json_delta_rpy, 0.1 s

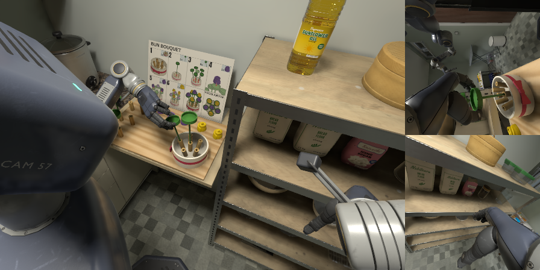R 421 -241 285, 9 14 -99, 98 -18 7, 96, tips 15 -12 123, 21 106 124, 4 106 125, -13 107 122, -28 104 102. L 392 289 187, 62 -51 -59, 55 82 -14, 51, tips 15 -14 124, 24 -79 125, 6 -79 125, -10 -43 56, -22 -41 51. Base. Camera 97 -196 699, 47 50 -72, 75 -66 3

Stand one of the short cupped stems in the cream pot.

{"left": {"position": {"x": 0.2, "y": -0.9, "z": -4.3}, "grip": 0.37}}
